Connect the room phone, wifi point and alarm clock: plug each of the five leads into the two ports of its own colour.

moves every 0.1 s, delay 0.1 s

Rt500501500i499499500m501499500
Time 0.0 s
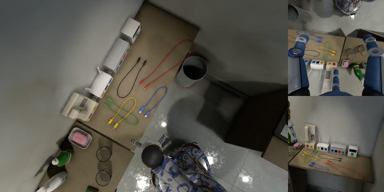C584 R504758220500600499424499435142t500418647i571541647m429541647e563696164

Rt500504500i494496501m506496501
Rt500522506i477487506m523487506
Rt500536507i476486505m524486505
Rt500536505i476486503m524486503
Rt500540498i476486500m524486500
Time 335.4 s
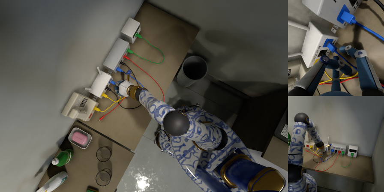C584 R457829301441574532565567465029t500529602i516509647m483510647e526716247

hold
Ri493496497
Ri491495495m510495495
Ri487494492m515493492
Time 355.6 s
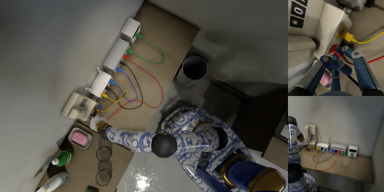C584 R424829254453583530571555457019t500529602i511503646m490505646e515725226

R498501502501499502500
R498501503501492501500
R499500504500489501500
R498500503499493500500
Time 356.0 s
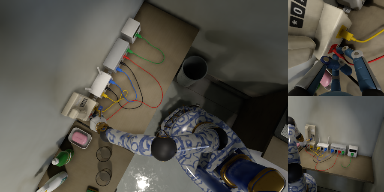C584 R424829253452582531570557457019t500529602i511503646m490505646e515725224

R497500502499500498500
R497501501500503499500
R497501500500504501500
hold
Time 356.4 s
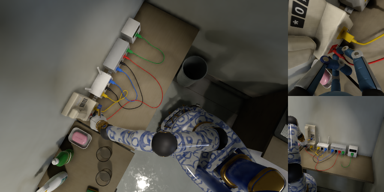C584 R424829254452583529572556459019t500529602i511503646m490505646e516724228

hold
hold
hold
R499500501
R500501500
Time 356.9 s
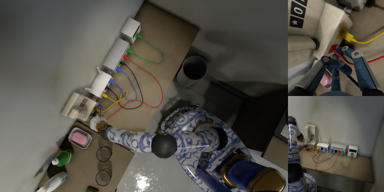C584 R424829254452583530571556457019t500529602i511503646m490505646e515725226

R500501500
hold
hold
Ri510506500m492505500
Ri510506499m490506499
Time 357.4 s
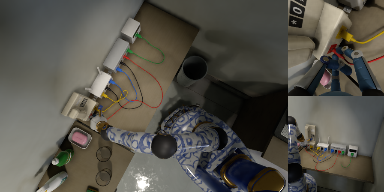C584 R424829253452583530571556457019t500529602i511502645m489504646e516724226

Ri510506499
Ri506504500
Ri499501502m501500502
Rt500500499i495500502m504499501
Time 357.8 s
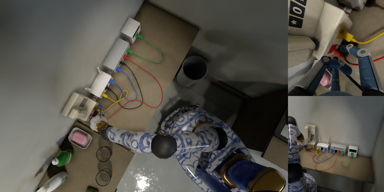C584 R424829254452583530571556457033t500529602i521509644m480509645e515725226

Rm505499501
Rt500499500
Rt500500501i498500500
hold
hold
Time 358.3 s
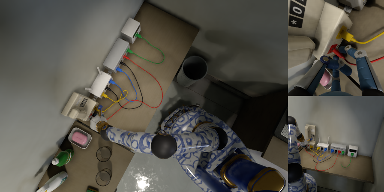C584 R424829254452583530571556457027t500528602i516508646m485508646e515725226

R505500497501499501500
R510501495501497502500
R512502494501497503500
R511502495501497503500
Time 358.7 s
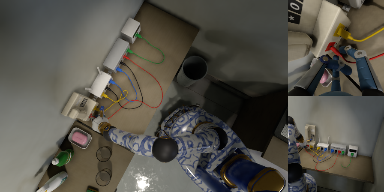C584 R427830252450581529571558460027t500529602i516509646m485508646e517724223

R507500496
hold
R501500500500500500500
R500500500
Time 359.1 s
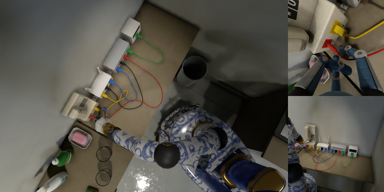C584 R429830251447580529570560462027t500529602i516509646m485508646e518723217

Ri491495500m510495499
Ri488494498m511494498
hold
Ri490495496m506496497
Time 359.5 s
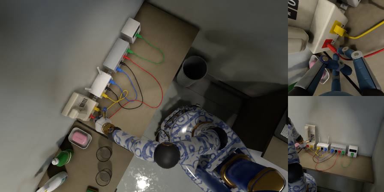C584 R429830251447580529570560462018t500529602i510505647m491505646e518723217

Ri485493493m510495495
Ri481491489m514493492
Ri480491487m519492489
Rt500500499i479491485m521493488
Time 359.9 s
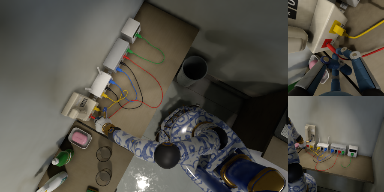C584 R429830251447580529570560462015t500529602i508503646m491502646e518723217

Ri478493485m522495487
Ri477495485m524497486
hold
hold
R494499504
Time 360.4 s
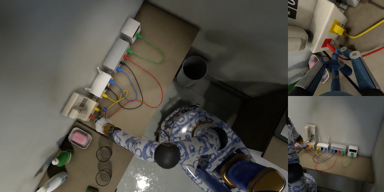C584 R429830251447580529570560462014t500529601i508502646m492502646e518722217

R490499506
R491499506
hold
Ri492491495m506492496
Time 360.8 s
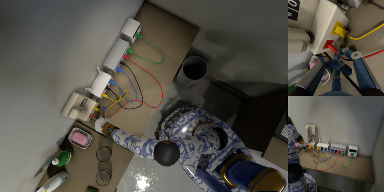C584 R428830251448580529571560462018t500528601i509508647m493507646e518723220

Ri488487491m509488493
R494499503i484483488m513484490
R496498502i483484487m516484488
R494496502t500500501i483485486
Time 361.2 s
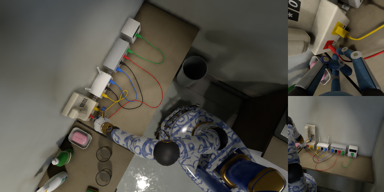C584 R428830251448580529571560462016t500529601i508504646m491503646e517723220

R491497504i482487486m519490487
R489497507
R489498507
R490499506i492498497m509501497
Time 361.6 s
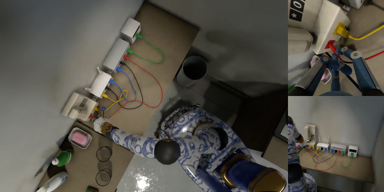C584 R427828251448580529571559462016t500529602i508504645m491503646e518722221

Ri488496496m513499495
Ri484493494m517497493
Rt500500499i486487493m519491490
Ri486485491m518488488
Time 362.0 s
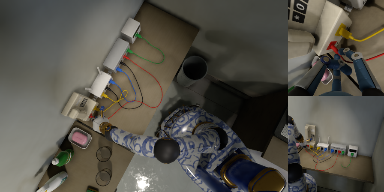C584 R426828252448580529571560462021t500529602i509511648m492509647e518723222

Ri485485490m517489489
R496502504
R495504504
R492502505
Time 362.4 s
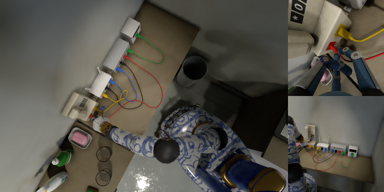C584 R426829252448580529571560462018t500529601i510507648m493506647e517723222

R489500507
hold
R490501507t500500501
hold
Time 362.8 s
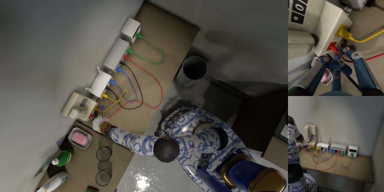C584 R426828252448581529571559462020t500528601i510509648m493508646e517723223

R491502506t500499500
Ri500499499m500500498
Ri507504500m490506499
Ri510505500m490505499
Rt500501501i511501501m487503499
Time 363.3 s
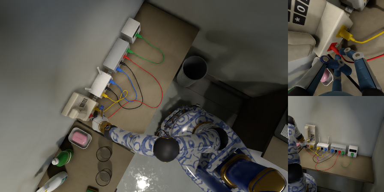C584 R425828253448580529571560462025t500528601i512514648m491513646e517723224

Ri503499500m492501500
Ri498496499m499497501
Ri496496499m503496502
Ri497497499m504496501
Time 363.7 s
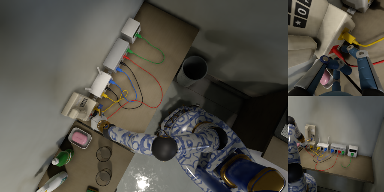C584 R423829254447580529570560462036t500529602i519513648m479514646e516724224

hold
hold
Ri500499499m501499500
hold
hold
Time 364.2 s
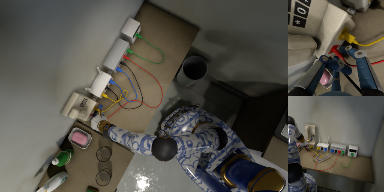C584 R424829254447580529570560462029t500529602i516510647m483510647e516724224

R502487499
R505474498e514484506
R512466494499500498500e521477508
R518464490498500497500
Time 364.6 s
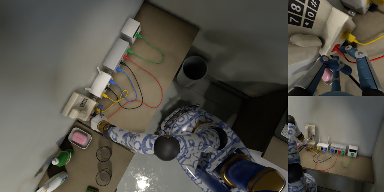C584 R425824254447580529570560462029t500529602i517509646m484510647e519721225

R523463488498500496500
R524461488498500496500
R524461487498500496500
R524462487498500496500
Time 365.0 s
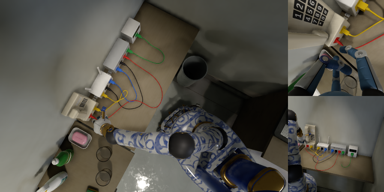C584 R432810249450583527573556461029t500529602i517509646m484510647e532709228

R524461487498500496500
R523464488498500496500
R514477492
hold
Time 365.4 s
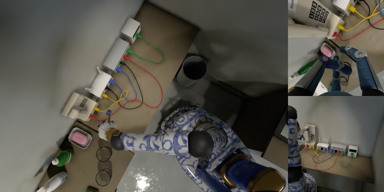C584 R443793244454586524575552459029t500529602i517509646m484510647e546701230

R500500500
hold
Rt500487522i498499500m502498500
Rt500454542i502502500m497501500
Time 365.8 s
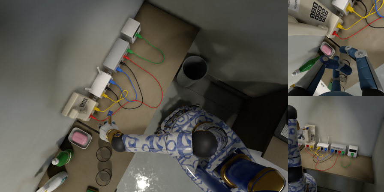C584 R445789242456586524576550459029t500529603i517509646m484510647e547701230

Rt500453537i508505500m492504500
Rt500455521i513507500m487507500
Rt500475506i515509500m485509500
Rt500474503i516509500m484510500
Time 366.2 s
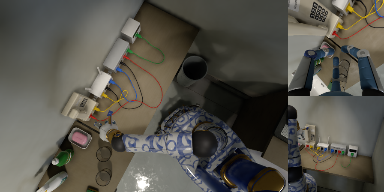C584 R445789242456586524576550459031t500481644i522513646m478513647e547701230

Rt500479501i516509500m483510500
Rt500479500i517509500m483510500
Rt500480500i517510500m483509500
Rt500481500i517510500m484509500
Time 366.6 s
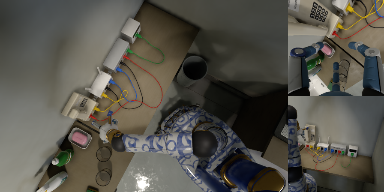C584 R445789242456586524576550459080t500452647i541524647m458524647e547701230

Rt500481500i516510500m484509500
Rt500482500i515509500m487508500
Rt500486500i511506500m486508499
Ri508504500m490506499
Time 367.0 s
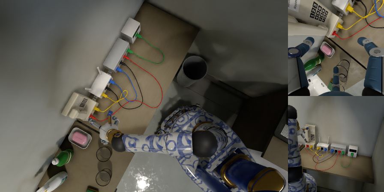C584 R445789242456586524576550459127t500428647i562536647m439535647e547701230

Rt500496500i505503500
Rt500497500
Rt500497499
Rt500499500
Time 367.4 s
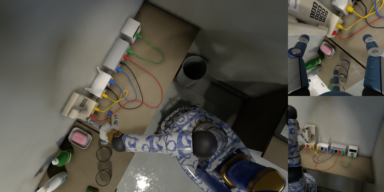C584 R445789242456586524576550459142t500419647i571541647m429541646e547701230

hold
Rt500501500
hold
hold
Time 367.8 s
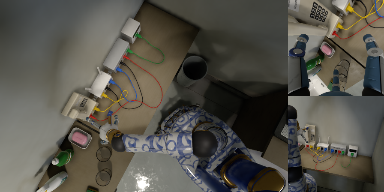C584 R445789242456586524576550459142t500418647i571541647m429541646e547701230

hold
hold
hold
hold
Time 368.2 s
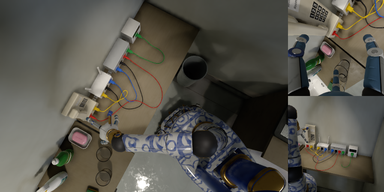C584 R445789242456586524576550459142t500418647i571541647m429541646e547701230

done
